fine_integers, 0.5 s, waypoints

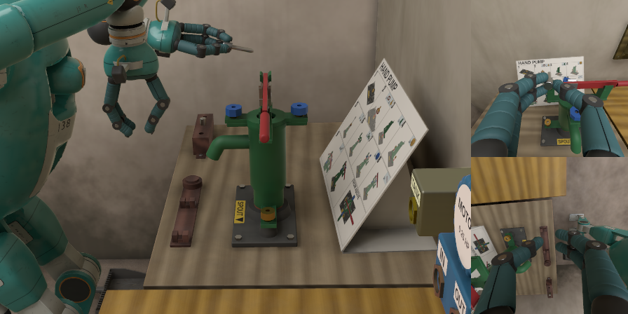R 368 -302 295, 1 0 -100, -100 2 -1, 18, tips 0 -18 145, 12 17 147, -12 17 146. L 498 -57 359, 98 2 -19, 0 -99 -11, 6, tips 0 13 145, 12 -10 147, -12 -10 147. Base. Camera 614 -1381 757, -7 90 -44, 100 6 -4
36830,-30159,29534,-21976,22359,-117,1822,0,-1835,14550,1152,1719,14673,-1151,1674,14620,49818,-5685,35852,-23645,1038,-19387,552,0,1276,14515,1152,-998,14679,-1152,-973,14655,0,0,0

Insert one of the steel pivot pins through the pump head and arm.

36827,-30155,29526,-21972,22354,-111,1813,0,-1908,14504,1151,1715,14678,-1151,1656,14565,49015,-7643,30085,-22041,-127,-22162,0,0,743,14341,1151,-564,14529,-1152,-612,14536,9,-3,0
